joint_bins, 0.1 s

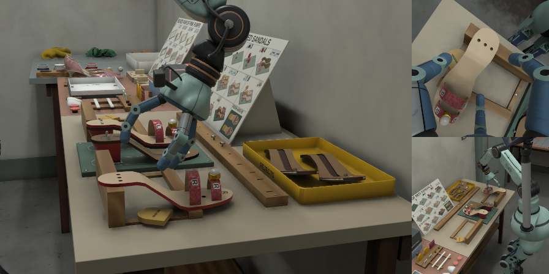R joints 30 48 81 -16 73 -115, 358 -308 105, -54 -5 -84, -7 100 -2, 99, tips 0 -58 147, 50 29 146, -50 29 147. Torso joints 280. Base. Camera 192 -1171 377, 28 92 -27, 96 -28 1

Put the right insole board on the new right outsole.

128 130 129 128 124 129 178 128 128 128 128 128 128 128 128 128 128 128 128 128
